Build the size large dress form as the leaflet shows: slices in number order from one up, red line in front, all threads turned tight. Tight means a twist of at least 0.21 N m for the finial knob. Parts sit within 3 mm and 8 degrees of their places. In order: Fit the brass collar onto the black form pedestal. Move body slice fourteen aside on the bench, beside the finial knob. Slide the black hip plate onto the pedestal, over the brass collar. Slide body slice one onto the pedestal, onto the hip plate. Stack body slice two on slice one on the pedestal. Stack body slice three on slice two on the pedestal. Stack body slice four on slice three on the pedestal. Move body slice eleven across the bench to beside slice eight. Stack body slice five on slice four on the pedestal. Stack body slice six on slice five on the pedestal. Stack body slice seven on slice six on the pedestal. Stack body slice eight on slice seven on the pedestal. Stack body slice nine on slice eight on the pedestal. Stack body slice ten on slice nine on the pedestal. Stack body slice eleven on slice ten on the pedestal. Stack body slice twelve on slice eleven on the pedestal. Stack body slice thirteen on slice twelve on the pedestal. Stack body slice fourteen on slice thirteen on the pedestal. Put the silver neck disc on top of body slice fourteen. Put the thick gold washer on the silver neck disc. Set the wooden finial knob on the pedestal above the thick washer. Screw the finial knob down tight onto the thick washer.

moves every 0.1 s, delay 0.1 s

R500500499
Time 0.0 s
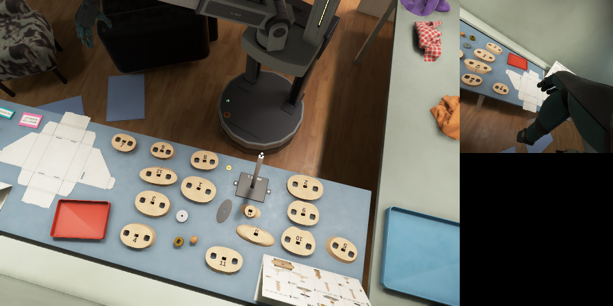C570 R377738451500600499449500414093t515490622i521603619m504605623r487605619l472601598e410698482

hold
Ri501500500r500493502l500498501
Ri502500500m501500500r500464501l501481507
Rm502500500r501442485l504457503
Rm502500500r503438464l509439482
Ri501500500r504460461l509451468
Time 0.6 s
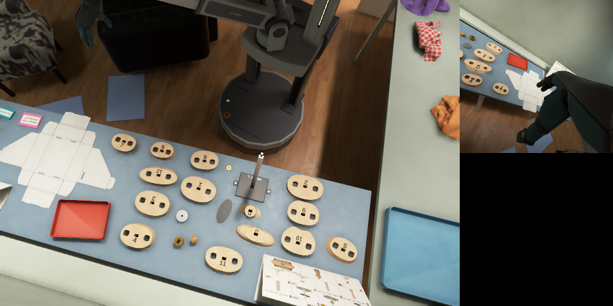C570 R377738451500600499449500414093t515490622i523603619m505605623r487572621l473583605e410698482

Rr503483471
Rr501497489l503492483
Rr500499495l502498494
B502498500
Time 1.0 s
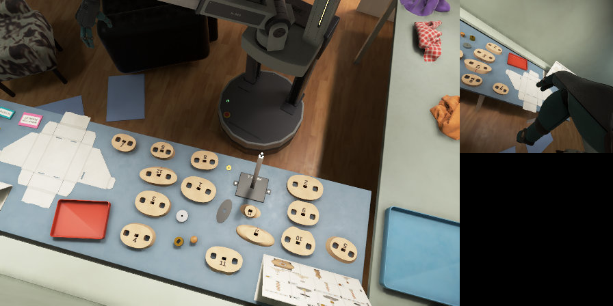C570 R377738451500600499449500414093t515490622i524603619m506605623r491532581l481533574e410698482

Rr500499497l501500498 B508494500
B515489500
B523484500
B531478500
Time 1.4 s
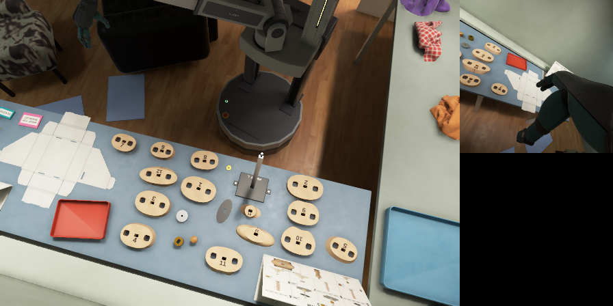C570 R373737450500600499449499414093t515490622i524603619m506605623r491532579l482533571e406698480

B537473500
B542469500
B547466500
B551463500
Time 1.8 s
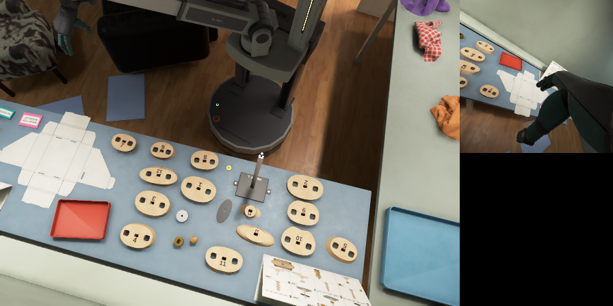C570 R356738442500600499449500414093t515490622i524603619m506605623r491532578l482533570e388698472

B554461500
B556459500
B557459500
B556460500
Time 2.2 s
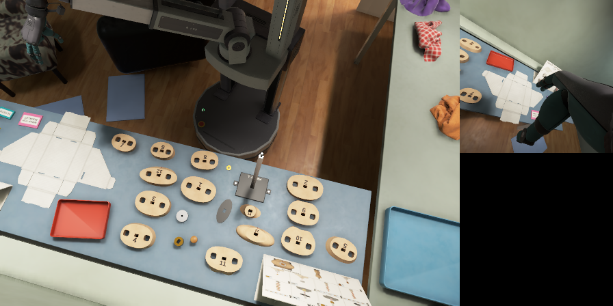C570 R329738431500600499449500414093t515490622i524603619m506605623r491532578l482533570e362698461

B555461500
B551463500
B547466500
B541470500
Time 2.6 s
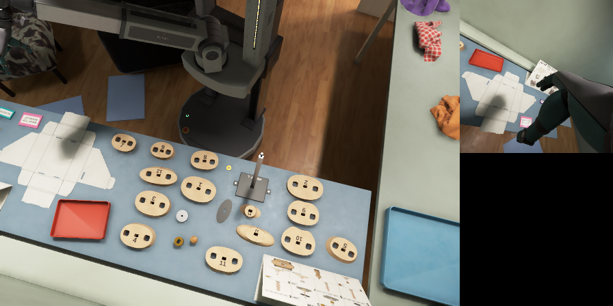C570 R303738420500600499449500414093t515490622i524603619m506605623r491532578l482533570e336698450

B537474501
B529479501
B522484500
B514490500
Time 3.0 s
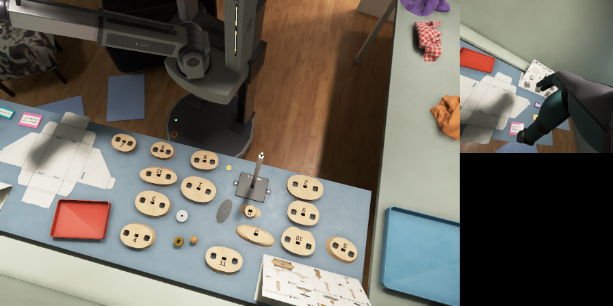C570 R285738412501600499449500414093t515490622i524603619m506605623r491532578l482533570e318698442

B506496500
hold
hold
R506504494t500503500i500498501m500497500
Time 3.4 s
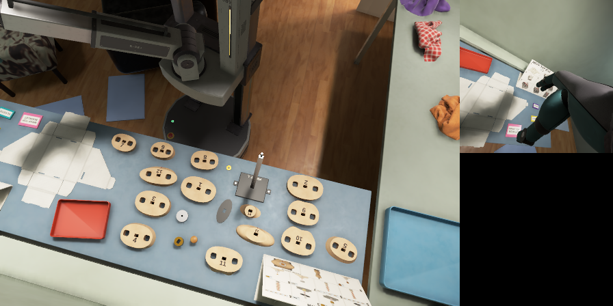C570 R281738410500600499449500414093t515490622i524603619m506605623r491532578l482533570e314698440

R512509487500499499500t500507500i500495502m500493500
R522515479500499498500t500510500i500492503m500490500
R529519473499499498500t500511500i500490503m500489500
R535522468499498498500t500511500i500489502m500489500
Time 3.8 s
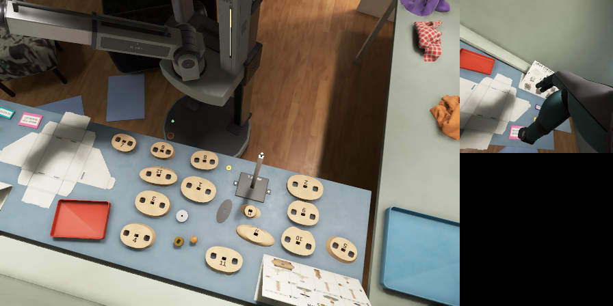C570 R286741406502600499450500413087t515496622i524599621m506599623r491532578l482533570e319702437

R537523466499497497500t500511500i500489501m500489500
R537524466499497496500t500509500m500494500
R537524466499498496500t500510500i500496501m500495500r500499498l501500499
R537524466499498496500t500495500i500497500m500499500r500500499l500500501
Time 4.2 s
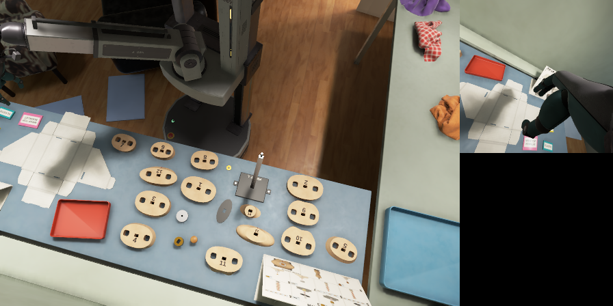C570 R302751392506600498453501412062t515509622i524585623m506586623r491532578l482533570e331711426

R537524465498497496500t500496500m500497500
R537524465498497496500t500499500
R537525466498497496500
R536525467498497496500t500505500l501500500
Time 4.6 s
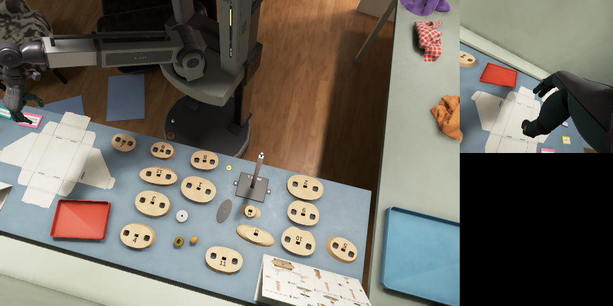C570 R319762378511599497456502410060t515508622i524582623m506583623r491532578l481532571e344721416

R536525467498497496500t501515498i499492500m500491499r500499498l501500498
R536525467499497496500t500502500i500499500m500499500r500499500l501500500
R537526466499497496500i500501500
R536525467498497495500r500500501
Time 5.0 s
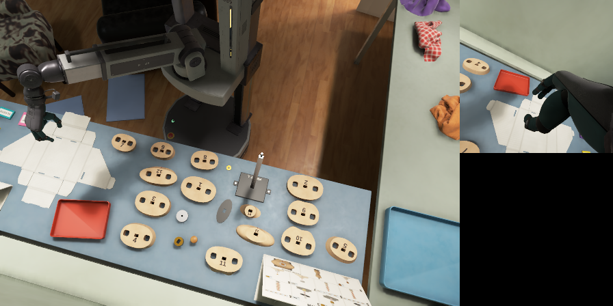C570 R335773363517598495460503408044t516519622i523578623m506578623r491531577l482532569e355731405

R536526468498497495500
R536526468498497496500
R536527467498497496500
R536527467498496495500
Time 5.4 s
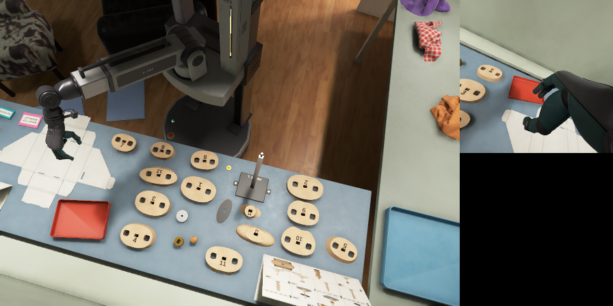C570 R352784350523597494465503407053t515514622i524582623m506582623r491531578l482532570e366741395

R535527468498496495500
R536527467498497495500
R536527467498497496500
R535526468498497496500
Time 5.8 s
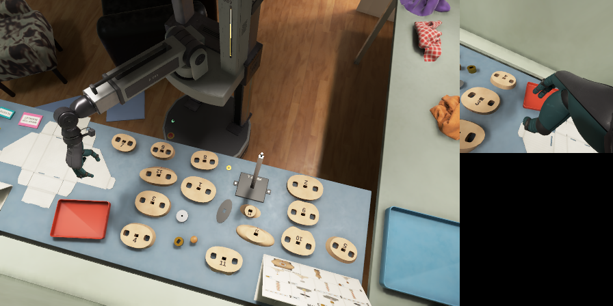C570 R368796336530595494470503405053t515514622i524582623m506582623r491531578l482532570e375751384

R536526467498497496500
R535526467498497496500
R535526467498497496500
R536525467497497495500
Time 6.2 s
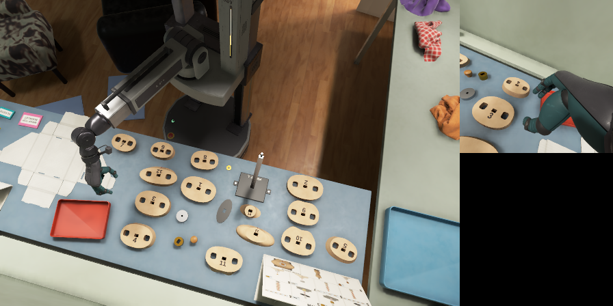C570 R384807322536593494474503403053t515514622i524582623m506582623r491531578l482532570e385762373

R536524467497498495500
R536524467498498496500
R536524466499497496500
R536523466498497497500
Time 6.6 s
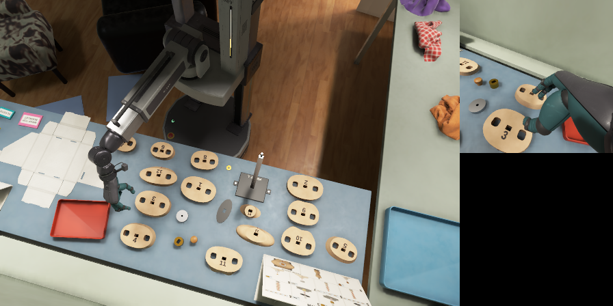C570 R401818308542590493478502402053t515514622i524582623m506582623r491531578l482532570e394772361

R536523465498498497500
R537523465498498496500
R536523465498498496500
R537523465498498497500
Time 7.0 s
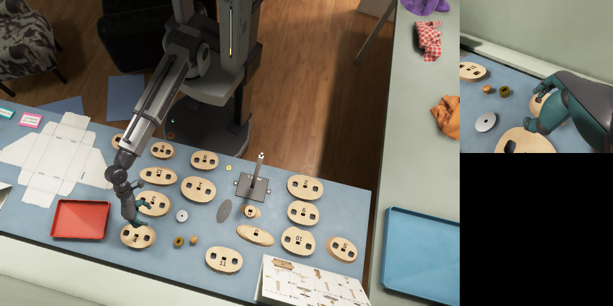C570 R417828293547588493483502402053t515514622i524582623m506582623r491531578l482532570e404782348

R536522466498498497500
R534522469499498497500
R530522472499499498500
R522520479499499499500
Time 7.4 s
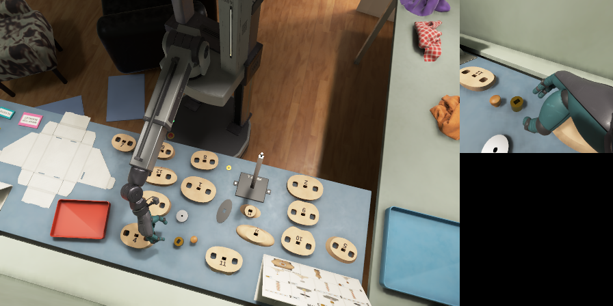C570 R434838279551586494486501401053t515514622i524582623m506582623r491531578l482532570e415791334

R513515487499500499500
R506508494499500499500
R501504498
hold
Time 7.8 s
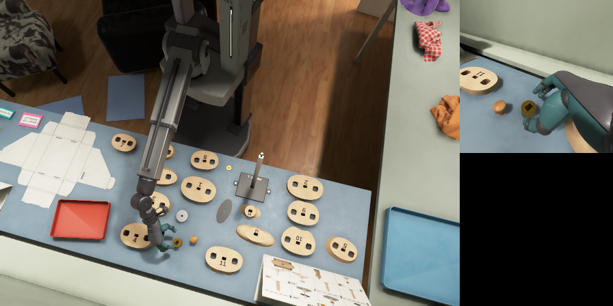C570 R441845273552585493487500401053t515514622i524582623m506582623r491531578l482532570e420798329

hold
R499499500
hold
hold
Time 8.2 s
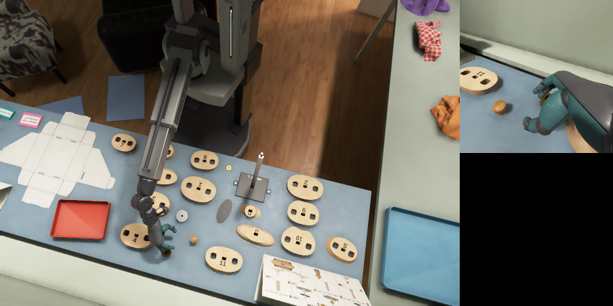C570 R441845273552585493487500401053t515514622i524582623m506582623r491531578l482532570e420798328

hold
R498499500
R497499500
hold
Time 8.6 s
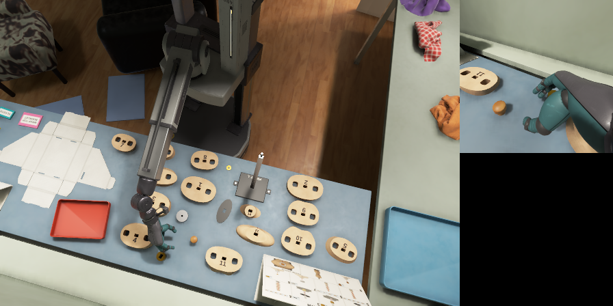C570 R441845273552585493487500401053t515514622i524582623m506582623r491531578l482532570e420798328

hold
hold
R494500496500499500500
R488500490500498500500
R479499482500497500500
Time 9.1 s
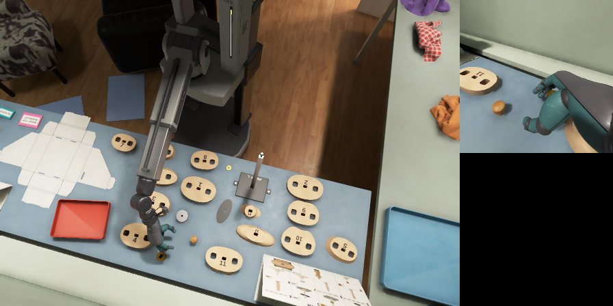C570 R440845272552585493487500401053t515514622i524582623m506582623r491531578l482532570e419798328

R474499477500496500500
R471499475500495500500
R472499476500495499500
R476499480500496499500
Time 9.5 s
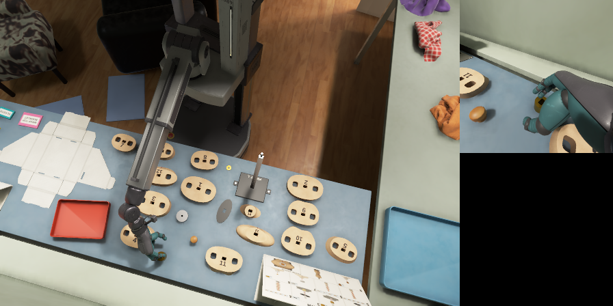C570 R430845263553585497493500400053t515514622i524582623m506582623r491531578l482532570e409798317

R482499486500498500500
R491499492
R496499497
hold
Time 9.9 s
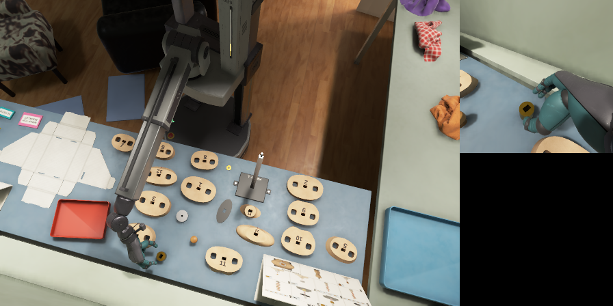C570 R423844257553585499497500400053t515514622i524582623m506582623r491531578l482532570e401798309

hold
R499500500500499500500
hold
hold
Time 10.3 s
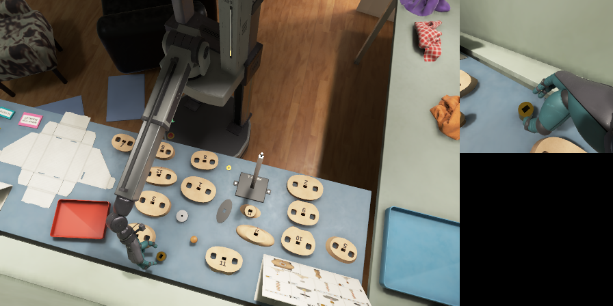C570 R423844257553585499498500400053t515514622i524582623m506582623r491531578l482532570e401798309

R500506499
R501514497500499500500
R504519495500498500500
R505521495499497500500
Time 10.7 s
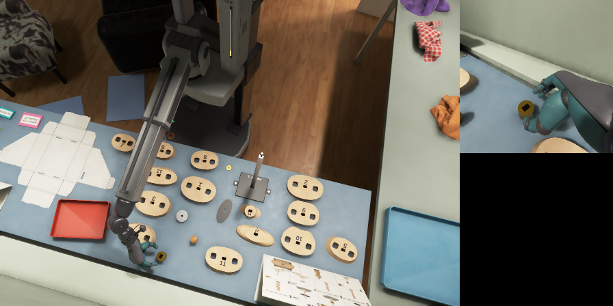C570 R423848256553585500499500400053t515514622i524582623m506582623r491531578l482532570e401801308

R506519498
R506514500500499500500
R506510500
R505509500
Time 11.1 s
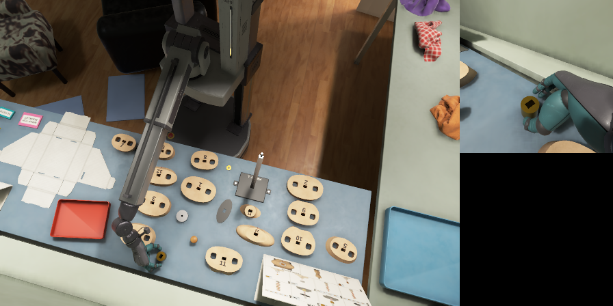C570 R426856255553585501502500400053t515514622i524582623m506582623r491531578l482532570e402808306

R503505501
hold
hold
Rt500505500i500496500m500496500
Rt500509500i500492500m500493500
